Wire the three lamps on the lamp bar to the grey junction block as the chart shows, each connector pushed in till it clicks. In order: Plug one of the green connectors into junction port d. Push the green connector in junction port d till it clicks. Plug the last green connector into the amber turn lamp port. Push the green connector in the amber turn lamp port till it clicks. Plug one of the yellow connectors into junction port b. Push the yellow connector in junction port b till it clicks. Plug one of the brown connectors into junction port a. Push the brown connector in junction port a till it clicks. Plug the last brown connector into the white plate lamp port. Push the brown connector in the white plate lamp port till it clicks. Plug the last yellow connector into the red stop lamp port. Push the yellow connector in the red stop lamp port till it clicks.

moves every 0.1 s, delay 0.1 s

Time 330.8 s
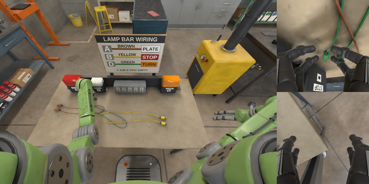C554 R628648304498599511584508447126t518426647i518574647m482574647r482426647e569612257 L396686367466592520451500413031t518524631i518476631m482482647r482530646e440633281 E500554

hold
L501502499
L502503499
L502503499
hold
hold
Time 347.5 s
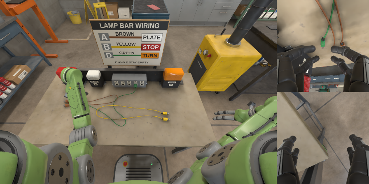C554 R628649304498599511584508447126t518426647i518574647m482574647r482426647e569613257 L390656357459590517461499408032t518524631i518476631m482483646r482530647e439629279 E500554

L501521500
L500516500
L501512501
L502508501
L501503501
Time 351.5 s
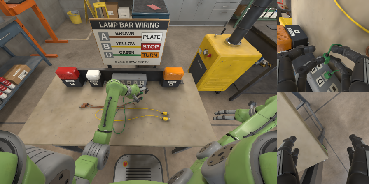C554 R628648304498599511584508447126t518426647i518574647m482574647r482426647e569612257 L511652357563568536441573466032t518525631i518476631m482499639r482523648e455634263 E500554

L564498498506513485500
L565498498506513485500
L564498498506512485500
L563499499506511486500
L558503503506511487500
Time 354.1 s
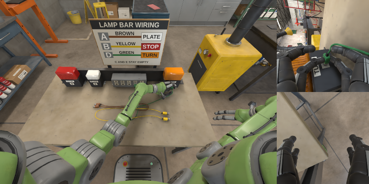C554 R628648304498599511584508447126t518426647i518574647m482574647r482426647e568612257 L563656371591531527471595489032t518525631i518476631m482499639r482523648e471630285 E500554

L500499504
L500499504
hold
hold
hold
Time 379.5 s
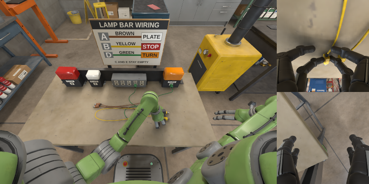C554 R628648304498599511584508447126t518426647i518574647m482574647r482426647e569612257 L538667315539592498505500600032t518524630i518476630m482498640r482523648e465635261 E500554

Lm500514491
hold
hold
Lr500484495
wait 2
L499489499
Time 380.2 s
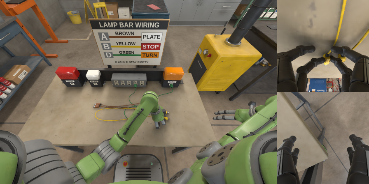C554 R628648304498599511584508447126t518426647i518574647m482574647r482426647e569612257 L538667315539592498505500600032t518524630i518476630m482499639r482523648e465635261 E500554

L498478500499500500500
L492472504496496498500
L483474509493491495500
L473482516488485491500
L464491521484481488500
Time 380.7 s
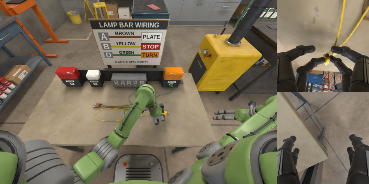C554 R628648304498599511584508447126t518426647i518574647m482574647r482426647e568612257 L533656318544590495496507600032t518524630i518476630m482499639r482523648e465631263 E500554

L460496523481478486500
L460497523481477486500
L460497523482477487500
L460497523482477487500
L460498522481477486500
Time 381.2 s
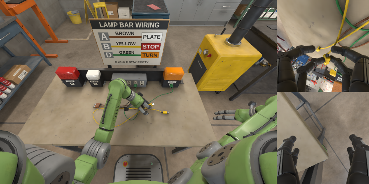C554 R628648304498599511584508447126t518426647i518574647m482574647r482426647e569612257 L513654330568573491464544582032t518524630i518476630m482499639r482523648e456630264 E500554

L460497522481477486500
L460497523482477487500
L460497523482477487500
L460498522482478487500
L460497521482478487500
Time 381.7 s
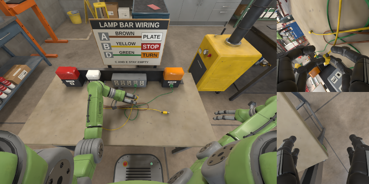C554 R628648304498599511584508447126t518426647i518574647m482574647r482426647e569612257 L493652343586552502453577542032t518524630i518476630m482499639r482523648e449629266 E500554

L461497521482477487500
L462498521482477487500
L467501522485480488500
L475506523488484491500
L486511520493491495500
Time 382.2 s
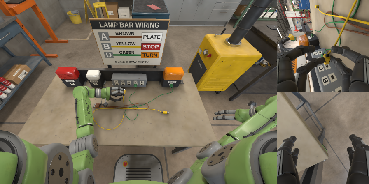C554 R628648304498599511584508447126t518426647i518574647m482574647r482426647e569612257 L474651356591534523465594499032t518524630i518476630m482499639r482523648e443629268 E500554

L495513516
L500509509
hold
hold
hold
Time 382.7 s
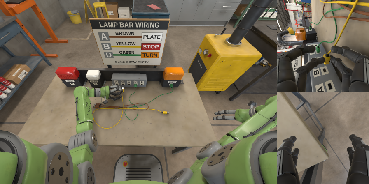C554 R628648304498599511584508447126t518426647i518574647m482574647r482426647e569612257 L471655362591533526468595493032t518524630i518476630m482499639r482523648e441629273 E500554

Le501510498
hold
hold
L498499506499501500500
L497498513497502501500
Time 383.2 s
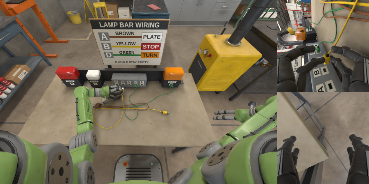C554 R628648304498599511584508447126t518426647i518574647m482574647r482426647e569612257 L471655362591533526468594493032t518524630i518476630m482499639r482523648e441630273 E500554

L496498516496503501500
L496498516497503501500
L498500512498501500500
L500500508
L502501504
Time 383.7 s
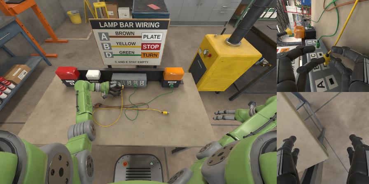C554 R628648304498599511584508447126t518426647i518574647m482574647r482426647e569612257 L470655369592534521467594489032t518524630i518476630m482499639r482523648e438626283 E500554

L502500503
L501500503
L500500504
L500499504
L500499503
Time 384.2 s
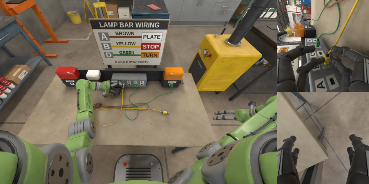C554 R628648304498599511584508447126t518426647i518574647m482574647r482426647e569612257 L471655372592534521467594489032t518524630i518476630m482499639r482523648e437625286 E500554

L500499504
L501499504
L501499503
hold
hold
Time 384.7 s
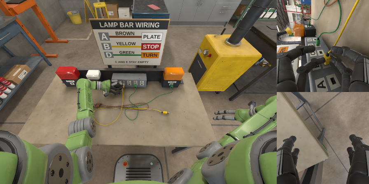C554 R628648304498599511584508447126t518426647i518574647m482574647r482426647e569612258 L471655373591535521467594489032t518524630i518476630m482500638r482524648e437625287 E500554

Lm500484507r500509500
Lr500512500
hold
Lm500487504r500506499
Lm500496502r500498499
Lm500501501r500496499
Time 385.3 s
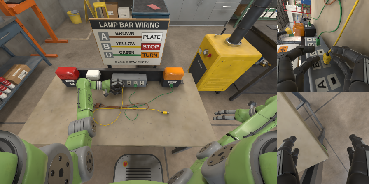C554 R628648304498599511584508447126t518426647i518574647m482574647r482426647e569612257 L471655373591535521467594489032t518524630i518476630m482484645r482534648e437625287 E500554

L499499499r500496499
hold
Lm500502500
hold
hold
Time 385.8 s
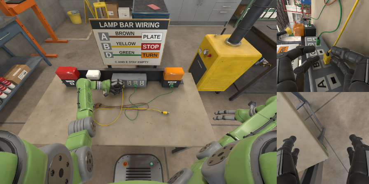C554 R628648304498599511584508447126t518426647i518574647m482574647r482426647e569612257 L471655374591535521467594489032t518524630i518476630m482485646r482530647e437625287 E500554

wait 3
L500500498
hold
L500499499
hold
L500500498501500501500
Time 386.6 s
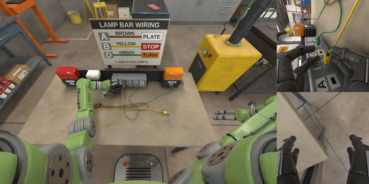C554 R628648304498599511584508447126t518426647i518574647m482574647r482426647e569612257 L471655373591535521467594489032t518524630i518476630m482485646r482530647e437625287 E500554

L501501493503498505500
L503501487507495510500
L503501483509494513500
L503501484508494512500
L502501490505496507500
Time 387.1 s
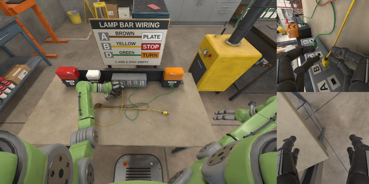C554 R628648304498599511584508447126t518426647i518574647m482574647r482426647e569612257 L472656369584545531454588495032t518524630i518476630m482485646r482530647e441629277 E500554

hold
hold
hold
hold
hold
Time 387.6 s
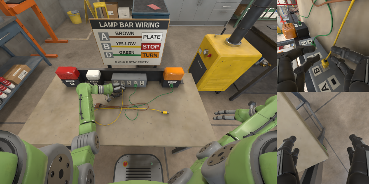C554 R628648304498599511584508447126t518426647i518574647m482574647r482426647e569612257 L472657367581548534450587497032t518524630i518476630m482485646r482530647e443631272 E500554

Lm500516493r500491501
Lr500483496
Lm500516493r500483496
Lm500515491r500484494
Lm500514491r500484494
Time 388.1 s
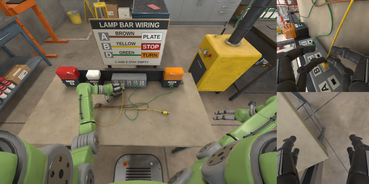C554 R628648304498599511584508447126t518426647i518574647m482574647r482426647e569612257 L472657367581548534450587497032t518524630i518476630m482499641r482518645e443631272 E500554

Lm500514491r500484494
Lr500484494
Lr500484493
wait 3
L500499501
L500499503
L500499505
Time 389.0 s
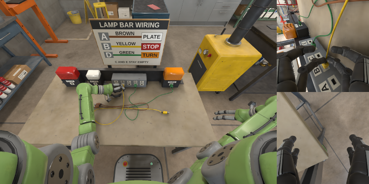C554 R628648304498599511584508447126t518426647i518574647m482574647r482426647e569612257 L472657367581548534450587497032t518524630i518476630m482501639r482517644e443631272 E500554

L501499507
L501499509
L501499509
L501499509
L501499508
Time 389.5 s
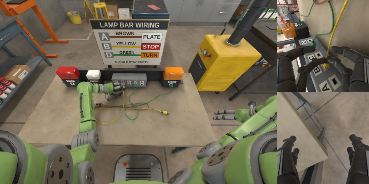C554 R628648304498599512584508447126t518426647i518574647m482574647r482426647e569612258 L473657370581548534450587496032t518524630i518476630m482502638r482518644e443630275 E500554

L500498508
L500497508
L500497509
L500497510
hold
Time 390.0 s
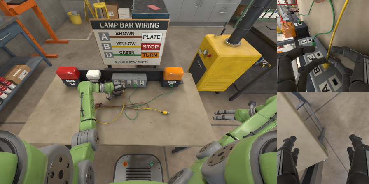C554 R628648305498599512584508447126t518426647i518574647m482574647r482426647e569612259 L473657371581548534450587496032t518524630i518476630m482502638r482519644e442630277 E500554

hold
L500498507m500492495r500497488
L499497506m500467488r500507481
L498497503m500463487r500508479
L495493498m500465490r500509485
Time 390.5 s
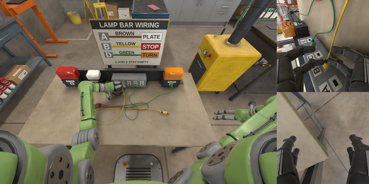C554 R628648304498599511584508447126t518426647i518574647m482574647r482426647e569612258 L473657372581548534450587496032t518524630i518476630m482488630r482523633e442630276 E500554

L489488491m500492500
L483482485m500505505r500499503
Re500499500 L481474482499497502500r500497508e498501489
L483471481497494505500m500507503r500496508
L485481483493487509500
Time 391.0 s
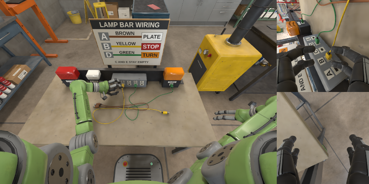C554 R628648304498599511584508447126t518426647i518574647m482574647r482426647e569612257 L466648366579550537449586494032t518524630i518476630m482473629r482526628e442629272 E500554

L486493486489479513500m500502501
L486501488487475515500
L486502488487475516500
L484503488487475516500
L484504488488475516500
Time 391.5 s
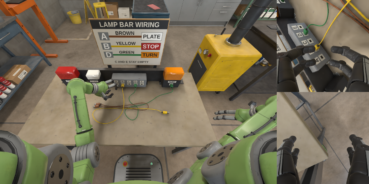C554 R628647304498599511584508447126t518426647i518574647m482574647r482426647e569612257 L457646359545575549440566455032t518524630i518476630m482476630r482524630e446628261 E500554

L484505489488475516500
L484505489487475516500
L484505489487474516500
L484505489487474517500
L485505490487475517500
